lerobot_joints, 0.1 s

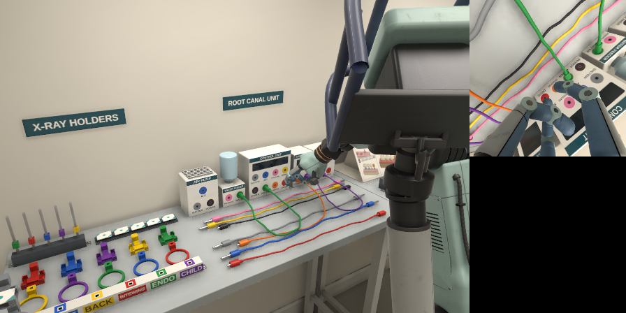R joints 17 0 98 41 45 -64, 573 -52 78, 56 25 -79, 72 33 62, 29, tips 0 27 97, 19 9 147, -18 10 146. Torso joints 20. Base. Camera -197 583 553, 83 -44 -36, -47 -88 -2
{"j1.pos": 17.4, "j2.pos": 0.0, "j3.pos": 97.8, "j4.pos": 40.5, "j5.pos": 45.0, "j6.pos": -63.7, "grip.pos": 21, "thumb_x.pos": 0.0, "thumb_y.pos": 26.8, "thumb_z.pos": 97.4, "index_x.pos": 18.5, "index_y.pos": 9.3, "index_z.pos": 146.7, "middle_x.pos": -18.0, "middle_y.pos": 10.0, "middle_z.pos": 146.5, "t1.pos": 20.3, "forward.pos": 0.0, "left.pos": 0.0, "turn_left.pos": 0.0}

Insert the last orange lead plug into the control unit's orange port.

{"j1.pos": 15.0, "j2.pos": -2.0, "j3.pos": 99.7, "j4.pos": 42.7, "j5.pos": 50.4, "j6.pos": -72.3, "grip.pos": 21, "thumb_x.pos": 0.0, "thumb_y.pos": 26.7, "thumb_z.pos": 98.5, "index_x.pos": 18.2, "index_y.pos": 9.5, "index_z.pos": 146.7, "middle_x.pos": -18.3, "middle_y.pos": 9.9, "middle_z.pos": 146.7, "t1.pos": 20.3, "forward.pos": 0.0, "left.pos": 0.0, "turn_left.pos": 0.0}
